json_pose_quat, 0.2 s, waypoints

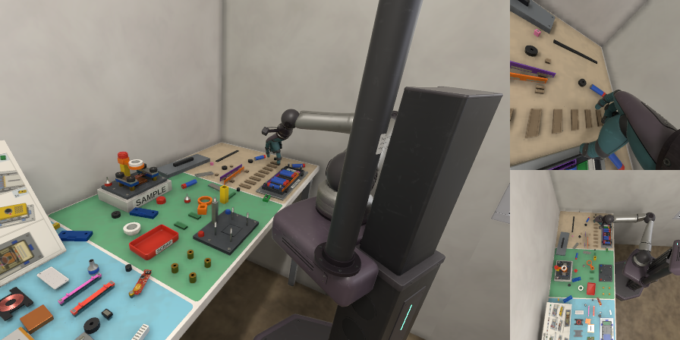R 588 -158 58, -1 -12 -99, 100 -7 -1, 50, tips 15 2 124, 15 91 125, 6 43 74, -10 40 66, -22 39 60. Base. Camera -301 518 487, 77 -50 -41, -52 -85 6
{"arm": {"position": [0.588, -0.158, 0.058], "rotation": [0.039, 0.730, 0.681, -0.046], "gripper": 0.050, "thumb": [0.015, 0.002, 0.124], "index": [0.015, 0.091, 0.125], "middle": [0.006, 0.043, 0.074], "ring": [-0.010, 0.040, 0.066], "little": [-0.022, 0.039, 0.060]}, "base": [0.000, 0.000, 0.000]}

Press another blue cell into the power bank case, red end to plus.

{"arm": {"position": [0.607, -0.161, 0.060], "rotation": [0.030, 0.793, 0.607, -0.042], "index": [0.015, 0.092, 0.125], "middle": [0.006, 0.044, 0.074], "little": [-0.021, 0.039, 0.059]}}
